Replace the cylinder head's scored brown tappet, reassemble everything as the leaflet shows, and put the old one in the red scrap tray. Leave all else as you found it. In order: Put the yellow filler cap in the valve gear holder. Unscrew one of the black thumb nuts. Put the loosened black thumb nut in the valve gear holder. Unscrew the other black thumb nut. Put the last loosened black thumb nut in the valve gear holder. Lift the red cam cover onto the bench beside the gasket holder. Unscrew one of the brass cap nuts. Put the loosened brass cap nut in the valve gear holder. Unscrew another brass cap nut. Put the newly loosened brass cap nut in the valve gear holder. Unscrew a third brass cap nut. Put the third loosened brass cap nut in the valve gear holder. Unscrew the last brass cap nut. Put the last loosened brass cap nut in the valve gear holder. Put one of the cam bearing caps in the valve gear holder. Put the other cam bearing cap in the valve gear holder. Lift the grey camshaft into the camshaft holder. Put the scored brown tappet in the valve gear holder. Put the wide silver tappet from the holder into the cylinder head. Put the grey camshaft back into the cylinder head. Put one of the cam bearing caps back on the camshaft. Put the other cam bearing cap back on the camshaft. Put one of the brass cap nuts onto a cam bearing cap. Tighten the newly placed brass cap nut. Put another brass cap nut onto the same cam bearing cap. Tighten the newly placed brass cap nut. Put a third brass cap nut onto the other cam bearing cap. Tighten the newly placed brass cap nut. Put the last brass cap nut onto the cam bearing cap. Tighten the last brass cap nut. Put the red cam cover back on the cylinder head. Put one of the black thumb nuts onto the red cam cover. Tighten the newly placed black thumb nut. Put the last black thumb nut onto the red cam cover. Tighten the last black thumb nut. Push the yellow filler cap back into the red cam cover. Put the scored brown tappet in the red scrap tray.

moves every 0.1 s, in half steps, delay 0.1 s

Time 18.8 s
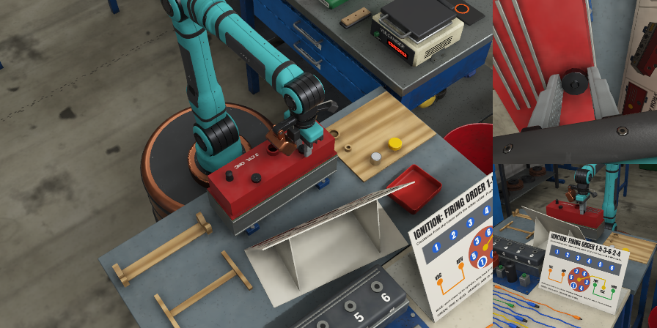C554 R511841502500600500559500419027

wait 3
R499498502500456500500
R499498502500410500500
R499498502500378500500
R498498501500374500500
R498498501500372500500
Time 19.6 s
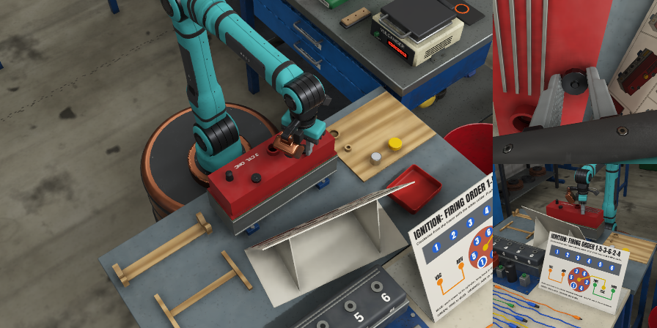C554 R511841502500600500588500453027

R499498502501372502500
R498498502500372502500
R500496502500372502500
R499496502500372500500
R499496502500372500500
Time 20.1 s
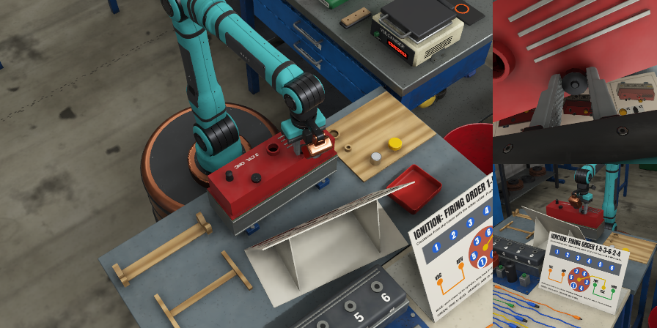C554 R510841502500600500587500550027

R499496501500372500500
R500496503500372500500
R501496502500372500500
R500496502500374500500
R500496502500374500500
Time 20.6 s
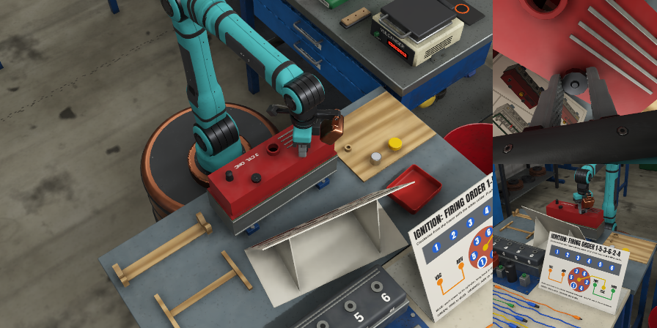C554 R510841501500600500504500600027

R500496502500372500500
R499496502500372500500
R501496503500372500500
R500496503500372500500
R499494503500372500500
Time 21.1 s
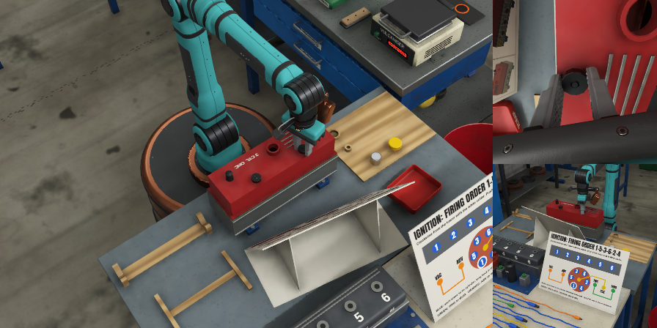C554 R510841501500600500417500556027

R499494503500372500500
R498494502500380500500
R500494504500418500500
R499494504500460500500
hold
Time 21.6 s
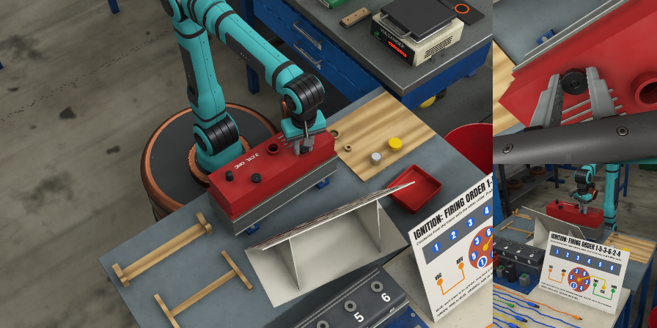C554 R511841501500600500406500465027

hold
hold
R499496504500502500514
R499498504500508500510
R499498502500546500500
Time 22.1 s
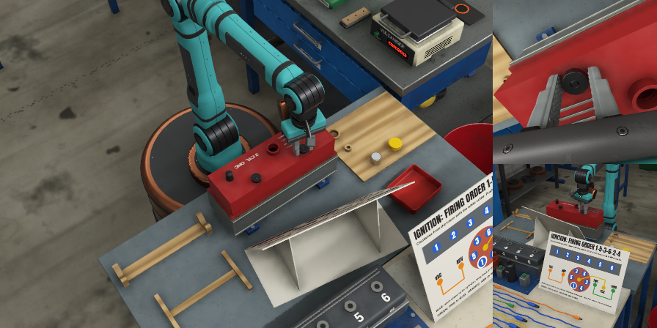C554 R511840502500600500407500463040

R500500500500590500500
R500500500500620500500
R498498502500628500500
R498498502500630500500
R499498502500630500500
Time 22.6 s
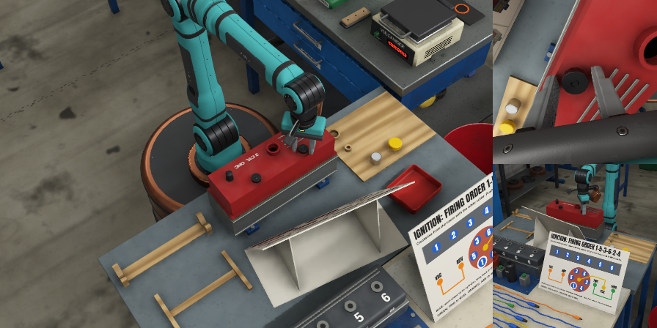C554 R511841502500600500411500546037

R499498503500630500500
R498498501499630498500
R499498502498630499500
R499498502498630499500
R499498502500628500500
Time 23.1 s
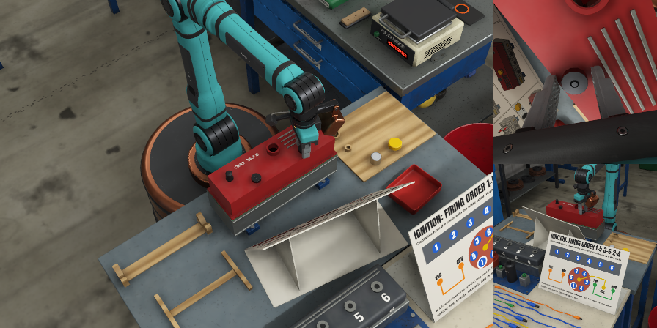C554 R511841502500600500495500600037

R498498502500628500500
R498498502500630500500
R499498503498630501500
R498498501497630499500
R499498501499630499500
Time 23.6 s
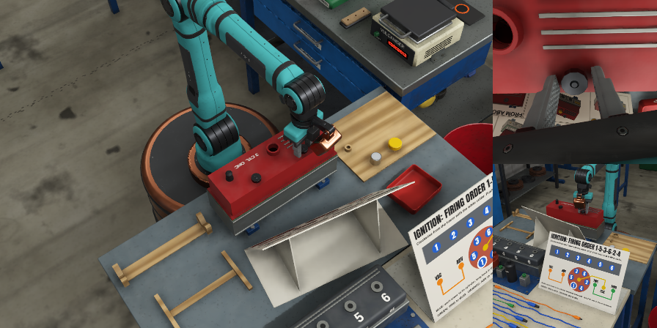C554 R511841502500600500583500556037

R499498502498630499500
R499498502500628500500
R500498502500628500500
R500498502500630500500
R498498502500630500500
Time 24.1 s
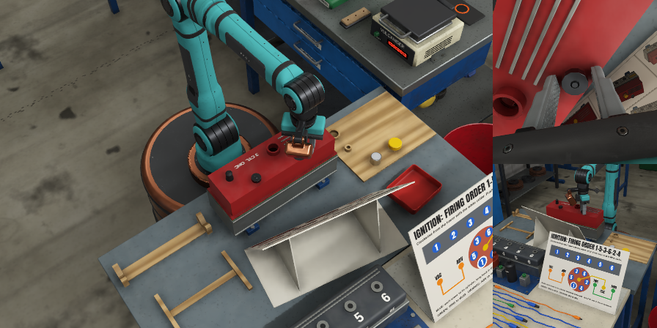C554 R511841502500600500595500468037

R498498501500630500500
R498498501500630500500
R499498501500630500500
R499498502500628500500
R499498502500628500500
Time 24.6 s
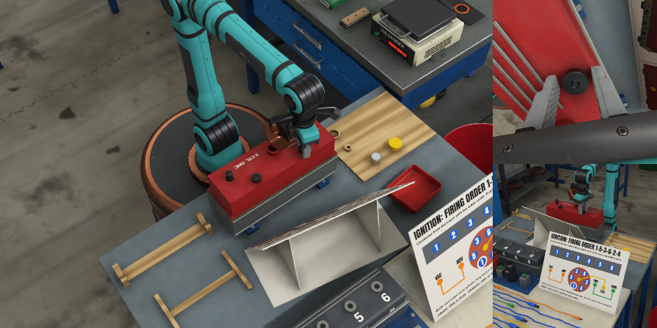C554 R511841502500600500521500402037

R500498502500630500500
R500498502500622500500
R498498501500584500500
R498498501500540500500
hold
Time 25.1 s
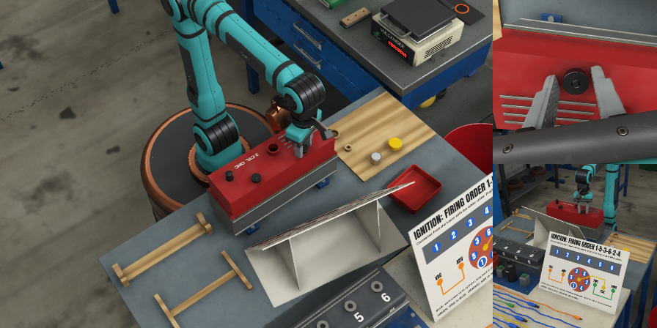C554 R511841502500600500439499421037

R498498501500500500463
hold
R498498501500500500500
hold
R500498503500492500500
R500496503500454500500
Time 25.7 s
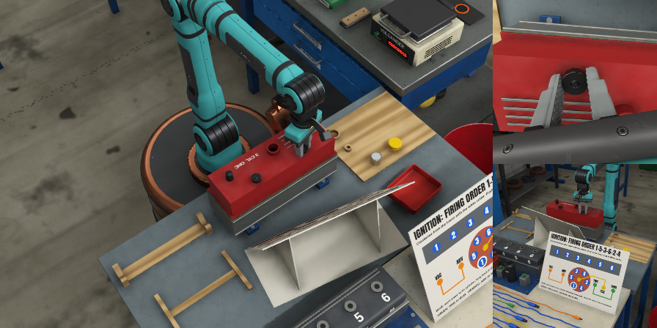C554 R511841501500600500438499422026

R500496503500412500500
R499496503500382500500
R499496503500372500500
R498496502500370500500
R500496502500370500500
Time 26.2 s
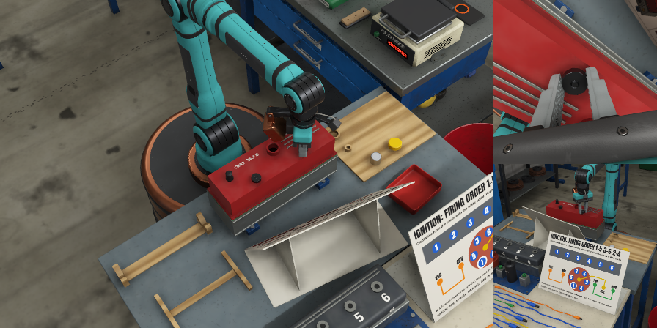C554 R511841501500600499509499400026

R500496502502370500500
R499496502502370501500
R499496502500370500500
R499496501500370500500
R499496503500370500500
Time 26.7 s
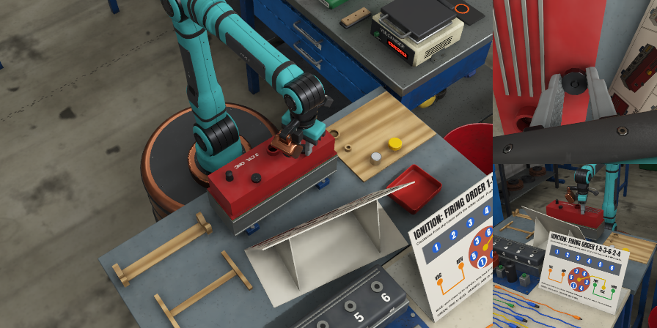C554 R511841502500600500590500456026

R499496503500372500500
R498496502500372500500
R500496502500370500500
R499496502500370500500
R499496502500370500500
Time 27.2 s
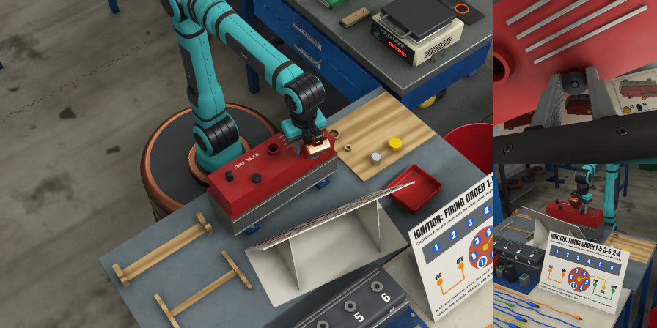C554 R511841502500600500589500545026

R499496502500370500500
R500494503500370500500
R499494503500370500500
R499494502500370500500
R500494502500370500500
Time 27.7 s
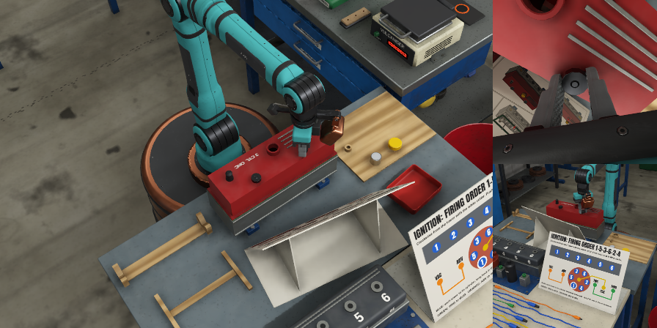C554 R511840501500600500507500600026

R500494502500370500500
R499494502500372500500
R499494502500372500500
R500494503501370501500
R500494503501370502500
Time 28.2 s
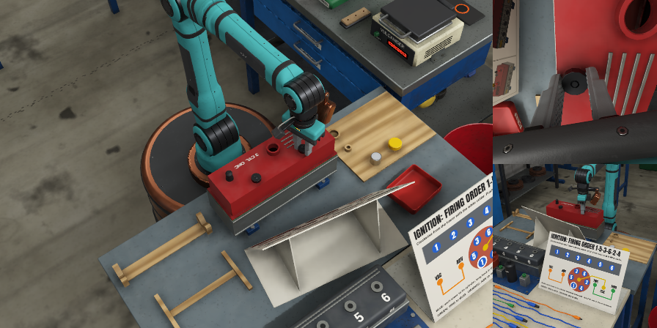C554 R511840501500600499418500558026

R499494503501370502500
R498494502500378500500
R500494502500416500500
R500494502500460500500
hold
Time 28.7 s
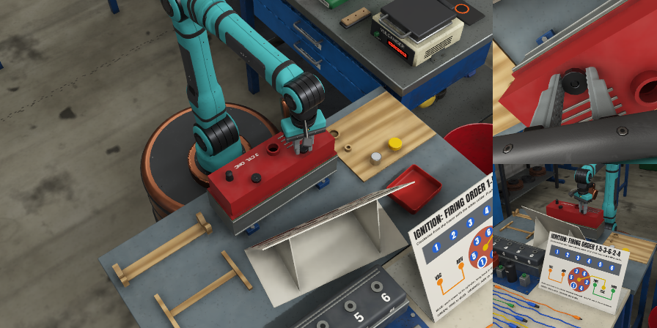C554 R511840501500600500405500468026

R499494502500498500500
hold
hold
R499496502500500500515
R499498502500508500511
R499498502500546500500
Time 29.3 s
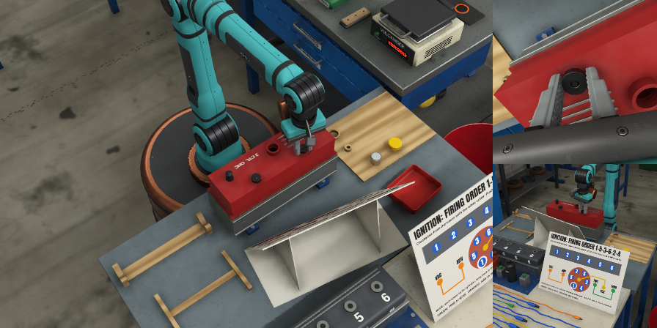C554 R511840501500600500407500463026

R499500502500590500500
R499498502500618500500
R498498502500628500500
R498498502500630500500
R499498502499630498500
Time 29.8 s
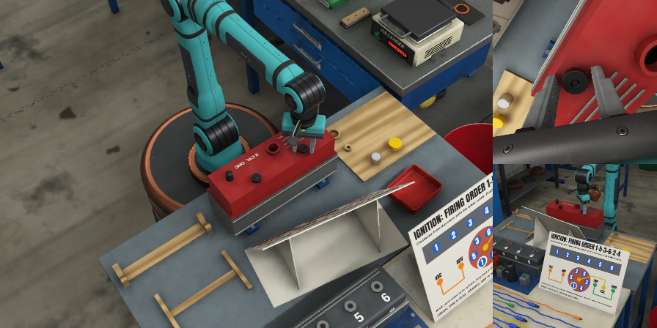C554 R511840502499600500404500527037

R498498501499630498500
R498498501499630498500
R499498502500630500500
R499498502500628500500
R499498502500628500500
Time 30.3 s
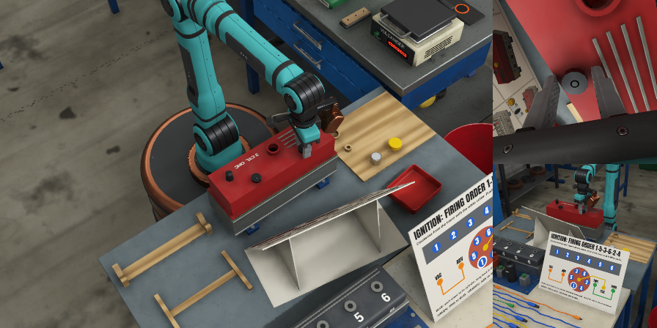C554 R511840502500600500474500597037

R498498502498628500500
R498498502498630500500
R499498503497630499500
R499498503499630498500
R499498501500630500500
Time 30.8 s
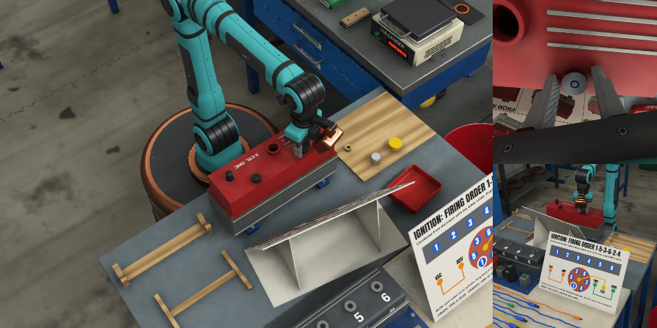C554 R511840502500600500569500572037

R499498502500630500500
R500498500500630500500
R500498502498628500500
R498498502500628500500
R498498502500630500500
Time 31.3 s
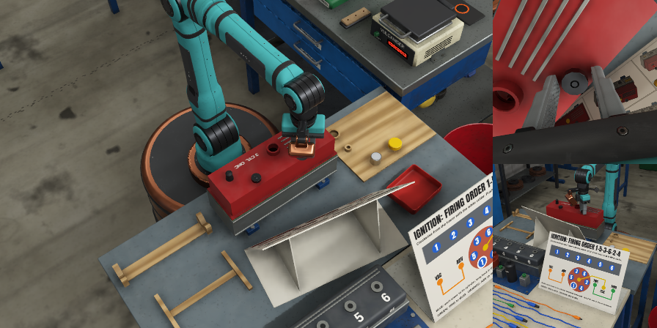C554 R511840501500600500598500478037

R498498501500630500500
R498498501500630500500
R499498501500630500500
R499498502500630500500
R499498502500628500500
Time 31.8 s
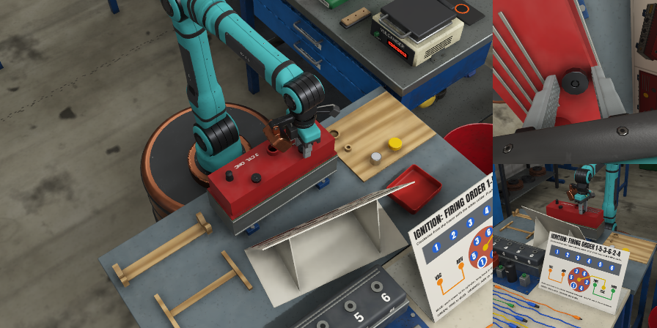C554 R510840502500600500531500405037

R500498502500628500500
R500498502500622500500
R499498502500584500500
R498498501500540500500
hold
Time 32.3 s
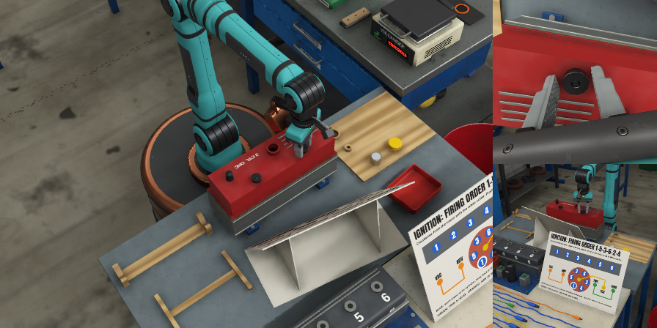C554 R511840502500600500439499420037

R498498501500502500463
hold
hold
hold
R500498503500492500500
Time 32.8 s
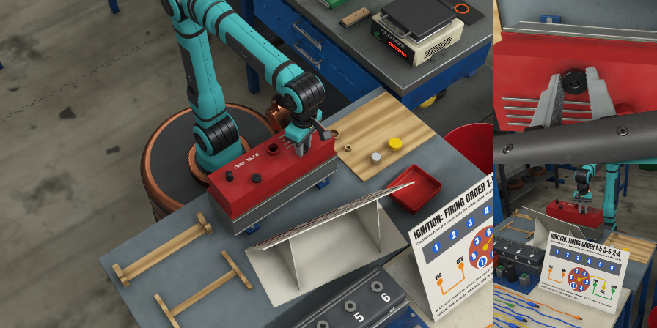C554 R511840502500600500438499422026

R500498503500454500500
R500496503500410500500
R499496503500382500500
R501496502500372500500
R500496502500370500500
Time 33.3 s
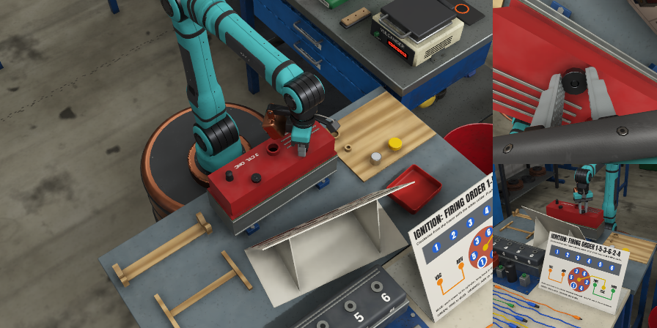C554 R510840501500600500488500401025

R500496502500368500500
R500496502500368500500
R499496502500370500500
R501496503500370500500
R500496503500370500500
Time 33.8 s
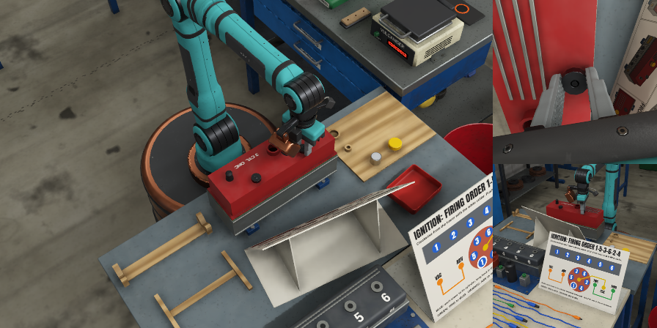C554 R510840501500600500579500439025

R499496503500370500500
R499496503500370500500
R499496504500370500500
R500496504500370502500
R499496504499370502500
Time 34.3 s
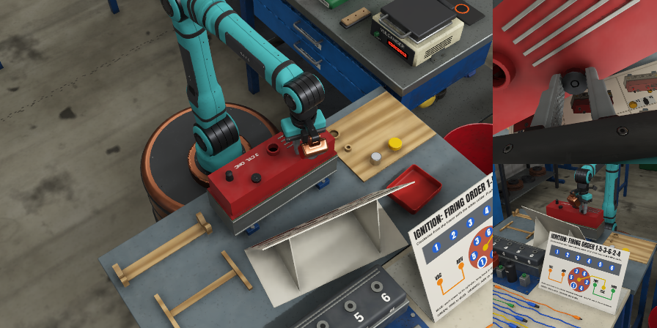C554 R511840501500600499593500536025

R498496504502372501500
R499494502502372501500
R500494503501370502500
R499494503500370500500
R499494502500370500500
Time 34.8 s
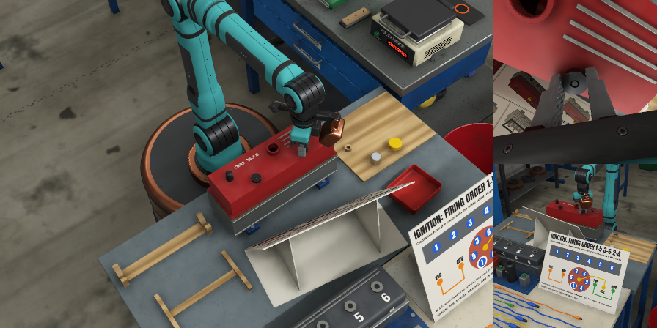C554 R511840501500600500517500599025

R498494502500370500500
R498494502500370500500
R499494502499370502500
R499494502499370502500
R499494501500370500500
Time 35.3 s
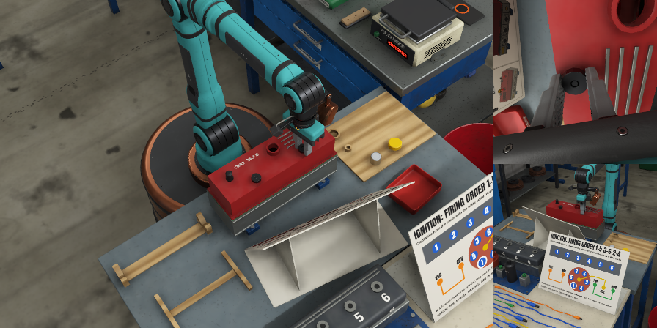C554 R511840502500600500424500565025

R498494501500372500500
R499494503501372502500
R498494502500378502500
R500494502500416500500
R500494502500458500500
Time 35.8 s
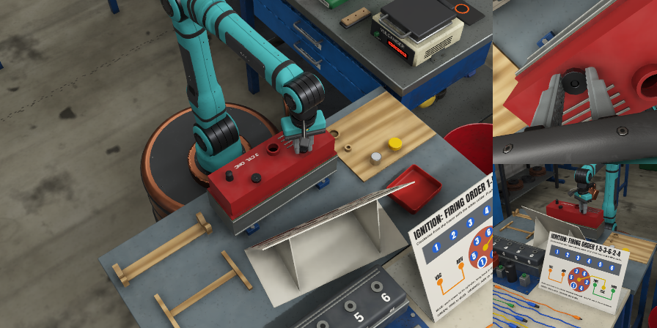C554 R511840502500600500404500473025

hold
hold
hold
R499496502500500500514
R499496502500508500512
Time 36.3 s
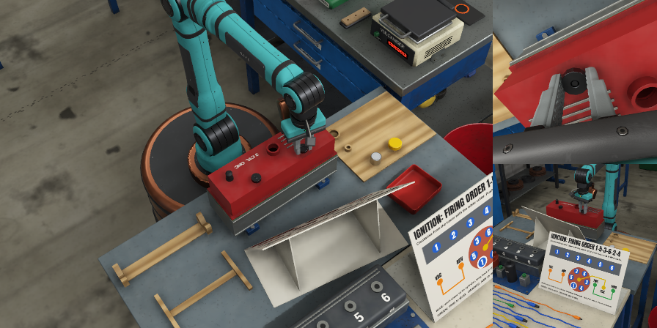C554 R511840502500600500407500463026

R499498502500546500500
R499500502500590500500
R499500502500618500500
R498498502500628500500
R498498500500630500500
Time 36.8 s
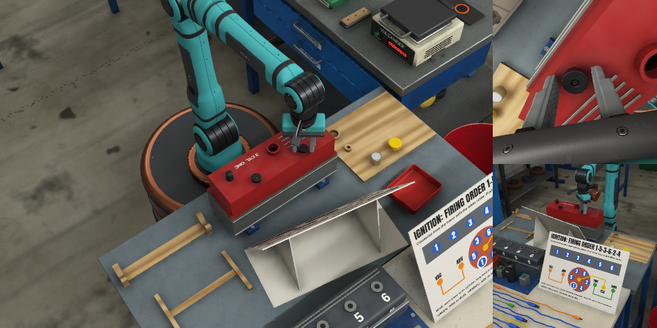C554 R511840502500600500401500517037

R498498501500630500500
R498498501500630500500
R500498503499630498500
R499498502498630499500
R499498502498630499500
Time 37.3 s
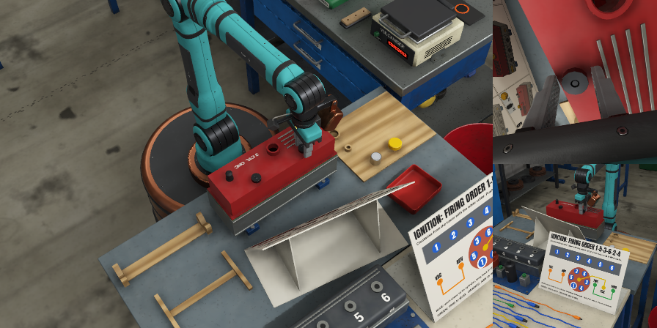C554 R511840502500600500474500597037

R498498501500628500500
R498498502500628500500
R498498502500630500500
R499498503498630501500
R499498503497630499500
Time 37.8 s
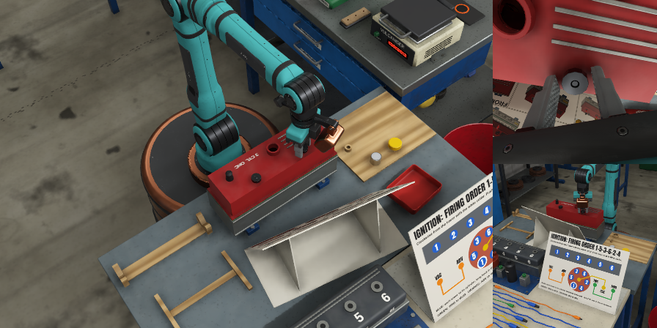C554 R511840501500600500562500579037

R500498503499630499500
R499498502498630499500
R499498502500628500500
R500498502500628500500
R500498502500630500500
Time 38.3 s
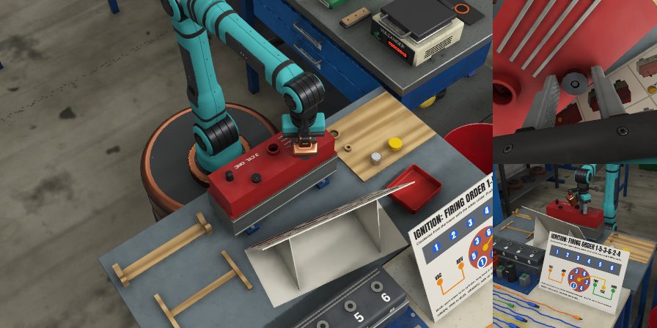C554 R511840502500600500599500488037

R498498500500630500500
R498498501500630500500
R498498501500630500500
R499498501500630500500
R499498502500628500500
